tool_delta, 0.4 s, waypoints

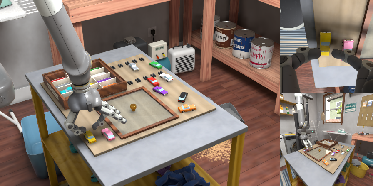R -213 862 1157, 4 100 2, 90 -4 44, 22, tips 0 -24 158, 30 124 157, 0 22 161, -30 124 157. Base. Camera 914, -2 52 85, 100 4 0

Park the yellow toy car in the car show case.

R500500518500500499499t500500500i500500500m500501500r500500500 B500500500
